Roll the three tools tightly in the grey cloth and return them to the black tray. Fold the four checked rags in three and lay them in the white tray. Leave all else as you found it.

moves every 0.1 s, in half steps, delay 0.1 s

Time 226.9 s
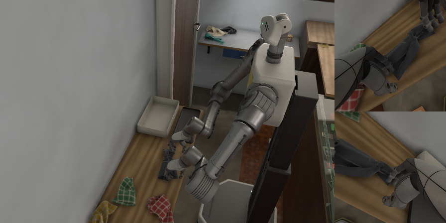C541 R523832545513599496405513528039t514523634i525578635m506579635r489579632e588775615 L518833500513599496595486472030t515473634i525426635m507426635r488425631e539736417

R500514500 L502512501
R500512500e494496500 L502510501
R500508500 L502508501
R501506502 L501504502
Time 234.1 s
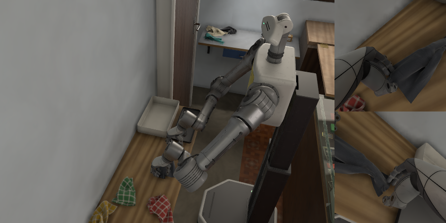C541 R519835557522597493407524528039t514523634i524578635m506579635r489579632e587772623 L501833506521598495593478472031t515473634i525425635m507426635r488425631e528732427

Li503478502
Ri500501501 Li503479502
Li502479502
Li502480502
R500498500500498500500i501502500 L507516496
R502488499501496502500 L507506496498504499500i502481502
R502476499502494506500e495492512 L507496496497508503500i502482502
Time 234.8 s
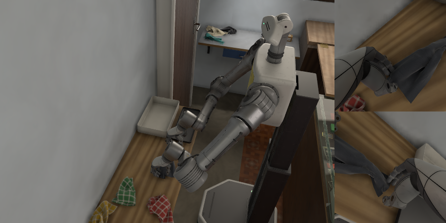C541 R519835557522597493406523527039t514523634i525579636m506579635r489579632e587772623 L501833506521598495593478472031t515473634i525424635m507426635r488425631e528732427

R504466499502492508500i500499500e494490516 L508484498499510504500i502485502
R504464499503490510500e496490516 L510476499499512504500i501493501
R506470498503490510500e495490514 L510474499500514506500i499508500
R508476498502488508500e495490512 L510478499500516506500i498516498
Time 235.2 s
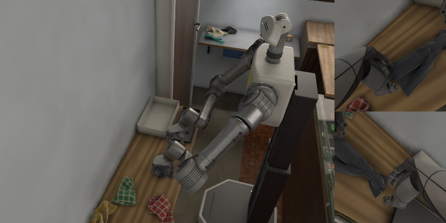C541 R519828557516599496404516521039t514523634i525579636m506579635r489579632e587771626 L501829505517598493591482464039t515473634i527408638m507426635r488425631e528730424

R506484498502486506500 L511486501502518506500i498515498
R504490499503486503500 L509490502502520506500i499509498
R503492497503484503500 L511492501499524504500
R505492497503482505500 L513492501497526505500
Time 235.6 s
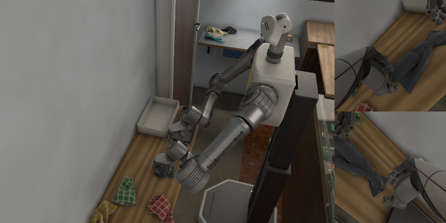C541 R520825556512599500401512511039t514523634i525578636m506579635r489579632e586769629 L503826505511599491586486451031t515473634i525425635m507426635r488425631e529727422

R505492497505480505500 L515492502498528507500
R505492497505480505500 L518494504498532509500e497486495
R507492494507480504500 L519494503498534509500
R507492494507478504500 L518494504498534509500
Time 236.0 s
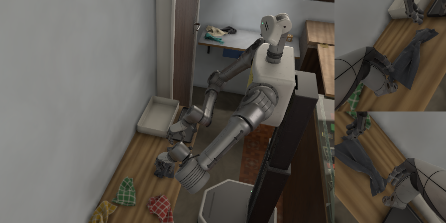C541 R520823555508600506400508497039t514523634i525578636m506579635r489579632e585767631 L506825505502599488573490432031t515473634i525426635m507426635r488425631e529725420

R507494494507476504500 L519494501498536509500
R505494497506478507500 L521496501498536507500
R507494496506478507500e485482512 L521496503498536507500
R507494496507478504500 L519494503500536508500
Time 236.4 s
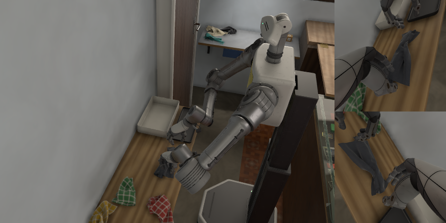C541 R521822554502599513402505480039t514523634i525578636m506579635r489579632e582764633 L509824505493599487553493415031t515473634i525426635m507426635r488425631e529722419

R505496497507478504500 L519496503500536508500
R507496494505478505500 L519498501500534508500
R507496494505480505500 L517496502500532508500
R507496496506482507500 L517496502502530508500e496488499
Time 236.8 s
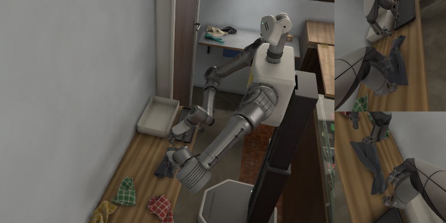C541 R522821553496598518407503464039t514523634i525578636m506579635r489579632e579761636 L512823506482598490529495404031t515473634i525426635m507426635r488425631e530720417

R507496496505484505500 L518496504502528506500e496490499
R505496497505484503500 L515498502502526506500e499496498
R504498499503486503500 L515498500502522506500e501498498
R504498499503490503500 L513498501501518504500e501498498
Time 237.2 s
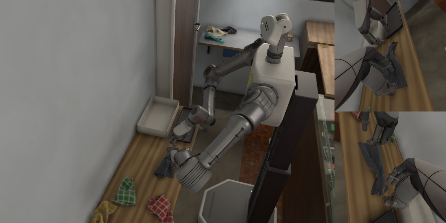C541 R522821552490597521412501453039t514523634i525578636m506579635r489579632e577759637 L515823506475597496508497400031t515473634i525426635m507426635r488425631e530718417

R504498499503492503500 L511498501501514502500
R504498499501494502500 L506498500501510502500
hold
R502500501500498500500 L502500501
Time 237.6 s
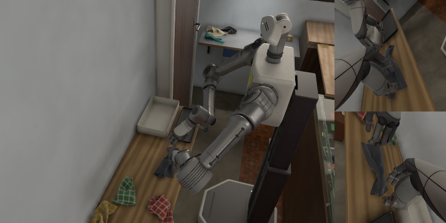C541 R522820552487597522415501448039t514523634i525578636m506579635r489579632e577758637 L517823506473596499499498400031t515473634i525426635m507426635r488425631e530718416

hold
hold
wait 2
R504496501
hold
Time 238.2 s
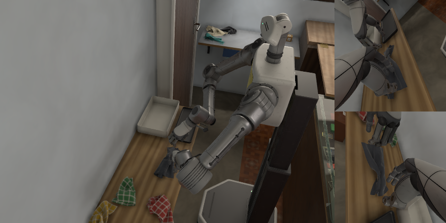C541 R523820552487597522415501447039t514523634i525578636m506579635r489579632e577758638 L517823506473596499499498400031t515473634i525426635m507426635r488425631e530718416

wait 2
Lt499502501i499496501m500503499r500501500
Lt498512502i498485503m499515489r500510495
Lt496523502i496476502m499525470r500524479
Lt496527500i495471499m500523458r500530458
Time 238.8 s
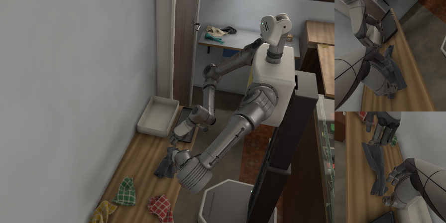C541 R523820552487597522415501447039t514523634i525578636m506579635r489579632e577758638 L517823506473596499499498400035t514477635i524420637m506432632r488429630e530718416

Lt496524497i494481497m501508463r500520453
Lt498515497i495488497m501501481r501506469
Lm501501492r501499484
Lm500501495r501498493
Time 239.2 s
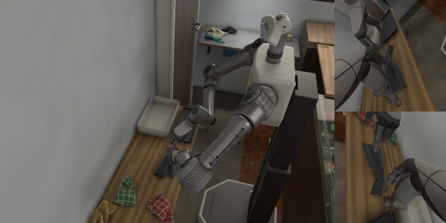C541 R523820552487597522415501447039t514523634i525578636m506579635r489579632e577758638 L517823506473596499499498400068t509507634i517393636m506452585r489458578e530718416

hold
Rt499498501i499504501m500498499
Rt498489502i497514502m499484490r499491497
Rt496478501i496521501m499474472r499474480
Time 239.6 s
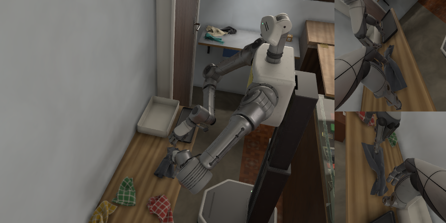C541 R523820552487597522415501447041t514521635i524581636m506577634r489579631e577758638 L517823506473596499499498400072t509510633i516390635m506453580r490456571e530718416

Rt496475499i495526498m500473457r500466458
Rt497482498i494517497m501487460r501477448
Rt498488497i495511497m501497477r501491467
Ri498504499m501500491
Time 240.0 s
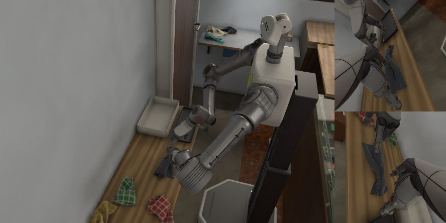C541 R523820552487597522415501447067t509495634i518609635m506547585r489543580e577758638 L517823506473596499499498400072t509510633i516390635m506453580r490456571e530718416

Rm500499497r501501495
hold
hold
R502500501501500502500t501505501i500495501r500500499 Lt500496501i500502501
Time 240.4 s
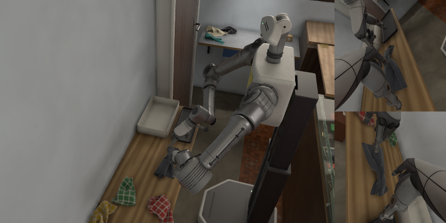C541 R523820552487597522415501447073t509490633i517612634m506547580r489544572e577758638 L517823506473596499499498400072t509510633i516390635m506453580r490456571e530718416

R502504499t501509501i499491501 L502500501501502502500t501493501i500505501
R504506499501498502500t502511501i500489501 L501504504t501490500i500508500
R504506499502496501500t502511500i500490500 L501504504501500502500t502490500i500509500
R502506499502496501500t502510500i500490500 L501504504501500504500t502490500i500509500
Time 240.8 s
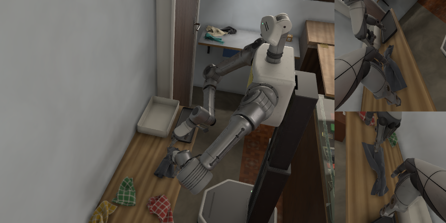C541 R523821551486596523415500447059t510499634i516602636m506547580r489544572e577759637 L517824507473596499498498400062t510503634i516396636m506453580r490456571e531719416

R501506498501496504500t502510500i500490500 L501506504501502504500t502490500i500510500
R501508498501496504500t502510501i500490500 L503506503t502490500i500510500
R501508498501496502500t502511501i500490500 L503506503501502504500t502490500i500510500
R503510497503496503500t502510500i500489500 L501506504t502490500i500510500
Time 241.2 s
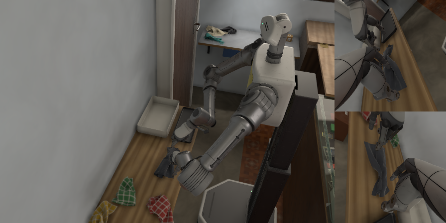C541 R522823551483596524417499444040t512512634i516589636m506547580r489544572e577759636 L516825507471596500497499400043t512490634i516409636m506453580r490456571e532721416

R503510495503496503500t501508500i500489500 L501508504501502504500t502491500i500511500
R501510496501494504500t501507500i500489500e495496495 L501508504503502503500t501492500i500511500
R501510498501494504500t501507500i500489500 L501508504503500503500t501493500i500506500
R503510497503496503500t502509500i500494500 L501508502501500504500t501493500i500506499
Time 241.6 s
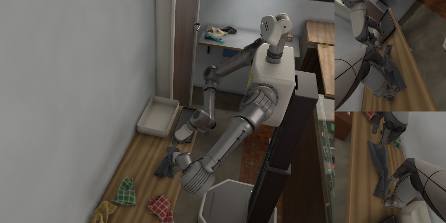C541 R522826550481595525419499441022t514523634i517576636m506546580r489544572e577759635 L516827508468595502496500400024t514478634i516422636m506453580r490456571e534724415

R503510497503496503500t502510500i500494500 L501506504501502504500t500499500i501507499m500500499
R501508498501496504500t500504499i500493498r500500499 L503508503501502504500i500502500m500499500
R501508498501496502500t500499500i500497500r499500500 L501508504501502504500t500499500i499500500
R503508495501496502500t500501500r499500500 L501506504501502504500t500496499i499502499
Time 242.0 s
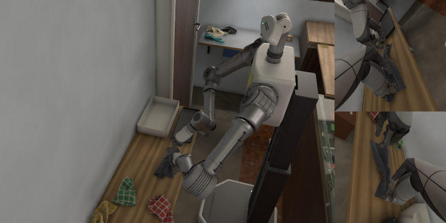C541 R522828549477594526421498439007t516533634i517566635m506547580r489544571e577760634 L516829508466594503495501400017t514474634i517429635m507453579r490456571e536728415

R501508498501496504500t500504499i500497499r500500499 L501506504t501489498i501510498m500500497r500500497
R502508499501496504500t501513497i502488496m500500497r501500497 L501504504503500503500t500499500i500499500m500501500r499500500
R502506499501496502500t500501500i500501500m500501500r501500500 L501504504t500497500i500502500r499500500
R503506497501496502500 L502504501501500502500t499504501i499495501m500500502r500500502
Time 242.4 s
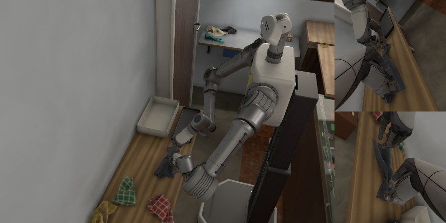C541 R522830548475593526423497436000t516537633i518561634m506547579r489544570e578761633 L515831509464593504494502400008t516467633i517433634m507453578r489456570e538730415

R501504498m500500502r500500502 L502502501501502502500
R502504499501498502500 L502502501
L503502503
Li500499500
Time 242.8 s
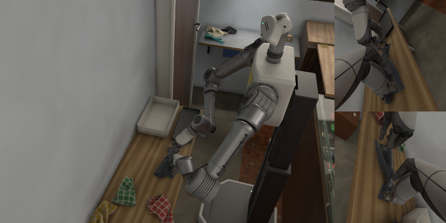C541 R522831547473593526424496435005t516535634i517565635m506547581r490544571e578761633 L515832509463593505493503400014t515471634i516428635m507453580r489456572e539732415

hold
hold
hold
R501506502 L500504500
R499514502 L498512501
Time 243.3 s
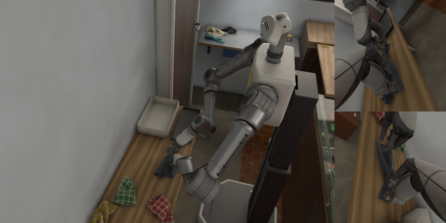C541 R522832547473593526425496434005t516535634i517565635m506547581r490544571e578761633 L515832509463593505493503400015t515471634i517428635m507453580r489456572e539732415

R498520501500498500500 L499518502501498502500
R498522501 L501520502
R500520500499498502500e499504496 L501518502
R501514502e498502499 L500514500
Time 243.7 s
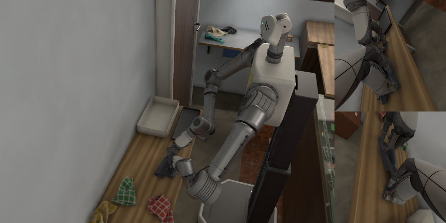C541 R521836547472593525425496434006t516534634i517565635m506547581r490544571e578763631 L514837510463593505494503400015t515471634i517428635m507453580r489456572e542737416

R501510504e499502498
Re501502498
L501506502t500498500i500502500r500500499
Rt500501501 Lt500493499i500506499m500500497r500500497
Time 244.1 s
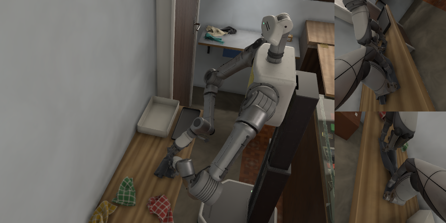C541 R521837547472592526426496433006t516534634i517565635m506547581r490544571e578762631 L514837510462592505494503400015t515471634i517428635m507453580r489456572e542737416

Ri500499500 Lt501488497i501511497
Rt501504500i500496500 Lt501483496i502514496m500500496r500500497
R499510502t501506500 L502506506t502483496i502511497m500500497r500500497
Ri500496500 L502504508t501488497m500500497r500500497
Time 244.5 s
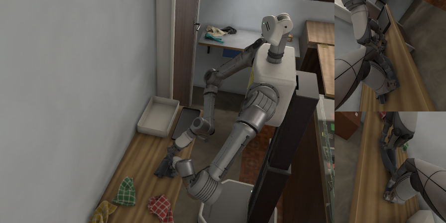C541 R521836547472592526426496433004t516534635i517563635m506547581r490544571e578762631 L514837509462592504494502400000t517462632i518441632m507453576r489456568e542737416

Rt501507499i500496500 L502502508t500492498i500504499m500500497r500500497
R497512503t502509499i501496500 L502502508502500499500t499493498i500504499m500500497r500499497
Rt502509499i501495500 L502502508t499493499m500500497r500499497
R497512503t502510499i501495500 L502502506t500493498i501505498m500500497r500499497
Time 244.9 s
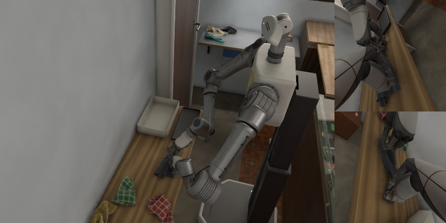C541 R521836547472593526426496433002t516534636i518558636m506547580r490544571e577762631 L514837511462592505494503400000t518457631i518444632m507453572r489456564e542738417

R497512503t502512498i500495499 L502502508t500492498m500500497r500499497
R496512501t502513498i500495498 L502504508t500492497i501506498m500499497
Rt502514498 L502504508t500492497r500499499
R497512503t503516498 Lt500492497
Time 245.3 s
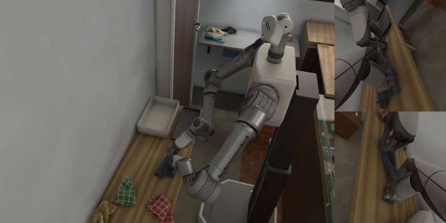C541 R521836546472593526425496433000t516534637i519549634m506547580r490544571e577762630 L515837512462592505494503400000t518456632i519444632m507452569r489454561e541738417

Rt502515496i500501500 L501504504t500492497
Rt503522494i501494498m500500497r500500498 Lt500491497i501506498
Rt504529491i502489495r500500497 Lt500491497
R497512503t504530490i502488494m500500496r500500497 Lt500491498
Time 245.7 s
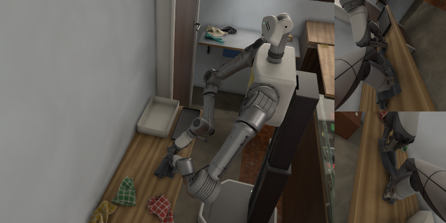C541 R520836546472592526425497433000t516536637i519547633m506547579r490544570e577762630 L515837512462592505494503400000t518457632i519444632m507452568r489454560e541739418

Rt504529490m500500497r500500497 Lt500490497i501507497
Rt504528490m500500497r500500497 Lt500490497
R496506501t504528491m500500497r500500497 L499498504t500490496
R497500503t504527491m500500497r500500497 L499492504t500490496
R495490503t504527491m500500497r500501497 L497482503t500491497i501507498
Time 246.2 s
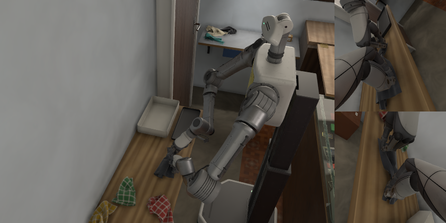C541 R520836547472593526425496433000t516538636i520548633m506547574r490544566e577762630 L515837512462593505494503400000t518456632i518444632m507452568r489454560e540738418

R497480503t503526491i502485493m500500497r500501497 L498474501t499496499i500502500m500499499
R501476502t503525491m501500497 L502474501t499497499
R502478501t503525491m500501497r499501498 L502480501t499506502i499493502m500501503r500501502
R501486502t503525491m500501498 L501488502t499502502i499497502m500502513r500503511
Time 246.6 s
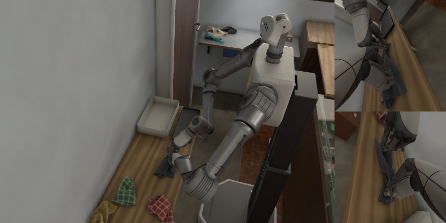C541 R519833547472593525426496433000t517540636i519549634m507547570r490545562e576761632 L514833513463593506494504400000t518456632i518443633m507451567r489454560e538735417

Rt503525491m500501498r500501499 Lt500500502i500499502
Rt501506498i499507502m500500501r500500501 Lt500497501i500503501
Rt501505498m500499506r500499505 Lt501496500i501505500
Rm500499508r500498507 Lt501495498i501506498
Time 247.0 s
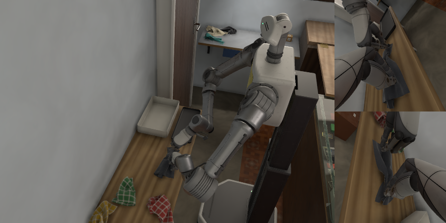C541 R519831547472593525425495433000t517540636i519550634m507548568r489546561e576761632 L513832513463593505494504400000t517458635i518440636m507453580r489457571e538733417

Rt502508497i501498499 Lt501488496i502512495m500500497r500499497
Rm500500502r500500501 Lt501490497i502510496r500500497
R502498501t501508498i501494498 L502498501500498500500t501495499i501505499
R503494503497504497500t501502499i500499499m500500501r500500501 L502494499499494496500t500501500i500499500
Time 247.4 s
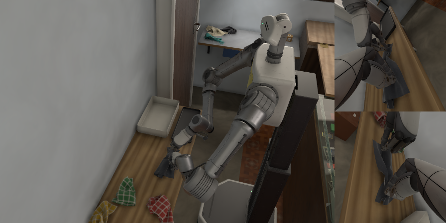C541 R519831547472593525426495433000t517544634i519556635m507547576r489544567e576761632 L513831513463593505494504400000t518455634i518443635m507453577r489456569e538733417

R505490505497508495500t499493499i499508500m500500503r500499503 L501492498498488494500t498510500i498491500m500500502r500500502
R508490506496512493500t498488499i498514500m500500504r500499504 L499490496498482492500t498514500i498486500m500500503r500500503
R508488506494514491500t498489500r500500503 L501488496497478490500t498512500
R508486506494516491500m500500502 L501488496497474488500
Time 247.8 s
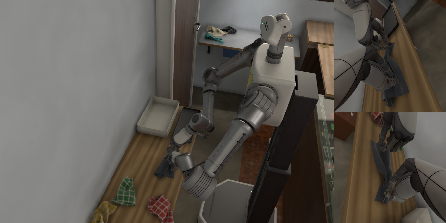C541 R520830547476594524422497438001t517538634i518563635m507547579r489543570e577761633 L513830512466594502503503400003t516463634i517435636m507453579r489457570e536732417

R506486507494518491500 L501488496499472488500
R506486507491520490500 L501488496501472487500
R508488506489520490500 L501488496501472487500
R505490505490520494500t500501500 L499492498501472489500
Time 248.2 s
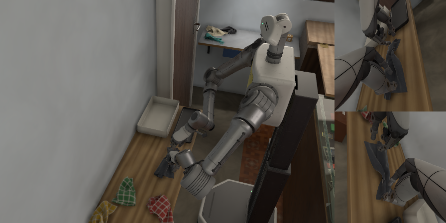C541 R521828548487597521414499449011t515531634i517570635m507547580r489544571e578762633 L513828511476597495523501403012t515470634i516429636m507453580r489457571e535729417

R503494505490520494500e507508496 L500494500503472489500
R501498504490520494500 L501498502503472489500
R501500502491522496500 L501498502504472491500e503508503
R501500502489524497500 L501500502506472492500
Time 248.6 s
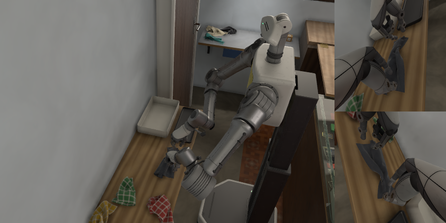C541 R522826549494599514407500463010t516532634i517570635m507547581r489544571e581764633 L513827510486599493544500410012t515470634i516429636m507453580r489457571e535730417

R503500503489524499500 L501500502508470492500
R503502503487526499500 L501500502508468492500
R501502502487528499500 L503500503508466492500
R502502501487528499500e519520485 L503502503508466492500e513522501
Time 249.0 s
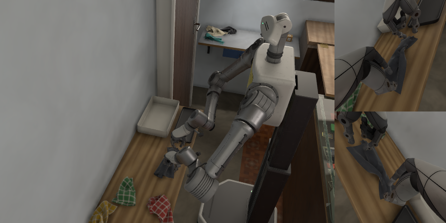C541 R522827549499600506402500481010t516532634i517570635m507547581r489544571e586768631 L513827510495600497563501422012t515470634i516429636m507453580r489457571e539734416

R502502501488528501500 L501502504509468494500
R501502504488528503500 L499502504509468494500
R502502501488528501500 L501502504511468493500
R504504501490526503500 L503502503511470495500
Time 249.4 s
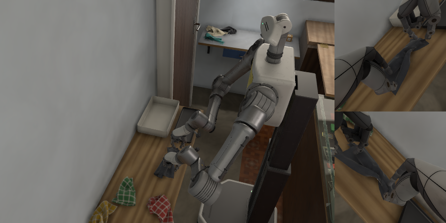C541 R522828549499600495400499505010t516532634i517570635m507547581r489544571e593774626 L513828511503600504583500443012t515470634i516429636m507453580r489457571e544740416

R503504503491526504500 L505502503510472497500
R502502501491524504500e518512483 L503502503508474498500
R502502501492522502500 L503502503508478498500
R502504501492518502500 L501502504506480500500
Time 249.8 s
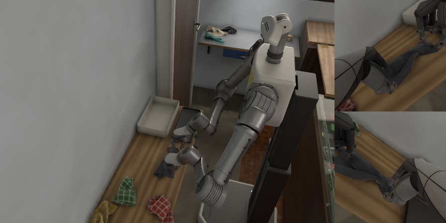C541 R522828549495599489403498522010t516532634i517570635m507547581r489544571e597777623 L514829512504599511592501460012t515470634i516429636m507453580r489457571e548744416

R502502501495516503500 L503502503506482500500
R504500501497512503500 L503502503504486501500e507512504
R504500499497508503500 L503502503502492499500
L501500502500496500500
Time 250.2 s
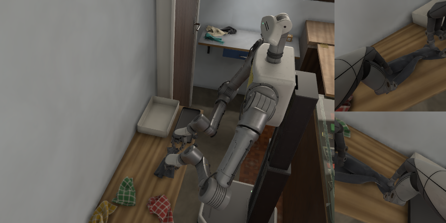C541 R522829549492599485406498534010t516532634i517570635m507547581r489544571e601779620 L514830513503599517596502473012t515470634i516429636m507453580r489457571e552748416

L502498501
hold
hold
R501504502 L502504501501500502500
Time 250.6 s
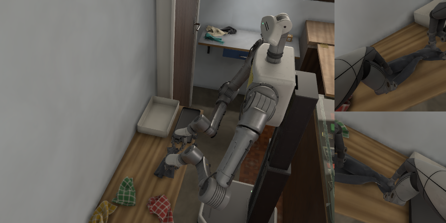C541 R522829548492598485407498536010t516532634i517570635m507547581r489544571e601779620 L514830513503599517597502474012t515470634i516429636m507453580r489457571e552749417

R499512502500502500500 L501512502
R499518502502502499500 L501516504
R499522504502502499500 L503518503499498502500
R499522504 L503520503499498504500
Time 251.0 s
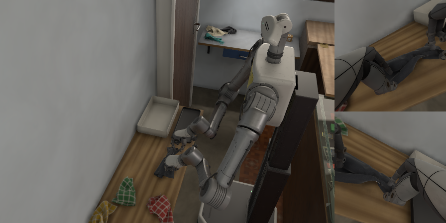C541 R521833549492599486407498536010t516532634i517570635m507547581r489544571e601780619 L513833513502599517597502475012t515470634i516429636m507453580r489457571e553750418

R499520502500504500500 L503520503499498504500
R499516502 L502516501
R501510502e491498498 L501510504
R501506502t501505499i500495499m500500499r500500499
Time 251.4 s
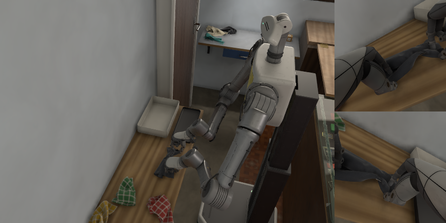C541 R520837549492599486408498538010t516532634i517570635m507547581r489544571e602780617 L513837513500599516597504476013t515470634i516429636m507453580r489457571e555754420

Rt501509498i501490498m500500496r500500497 Lt500499500
Rt501512497i502488497
Rt501510498m500500496r500500497 L501504502501500502500
Rt500503500i500499500m500500497r500500497
